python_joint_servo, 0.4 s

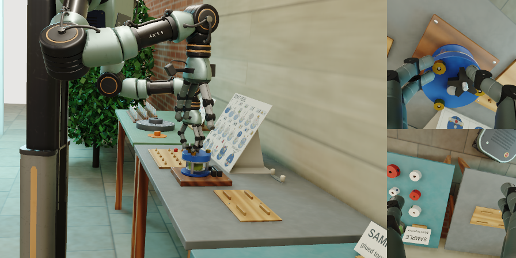R joints 0 54 125 59 -108 -91, 383 -372 349, 3 0 -100, -50 87 -1, 126, tips 0 -75 146, 12 74 147, -12 74 147. L joints -11 7 109 7 -98 -41, 355 265 139, -1 0 -100, -73 69 0, 42, tips 0 28 145, 12 -31 147, -12 -31 147. Torso joints 930. Base. Camera 407 -1477 519, -2 98 -18, 100 4 7
right.servo_j([0.002, 0.945, 2.183, 1.025, -1.891, -1.582])
right.gripper.move(0.126)
right.move_thumb(0.000, -0.075, 0.146)
right.move_index(0.012, 0.074, 0.147)
right.move_middle(-0.012, 0.074, 0.147)
left.servo_j([-0.194, 0.120, 1.901, 0.122, -1.708, -0.719])
left.gripper.move(0.042)
left.move_thumb(0.000, 0.028, 0.145)
left.move_index(0.012, -0.031, 0.147)
left.move_middle(-0.012, -0.031, 0.147)
torso.move(0.930)
base.move(0.000, 0.000, 0.000)

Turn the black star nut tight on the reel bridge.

right.servo_j([0.005, 0.939, 2.180, 1.021, -1.895, -1.586])
left.servo_j([-0.139, 0.243, 1.830, 0.244, -1.681, -0.402])
left.gripper.move(0.049)
left.move_thumb(0.000, 0.034, 0.145)
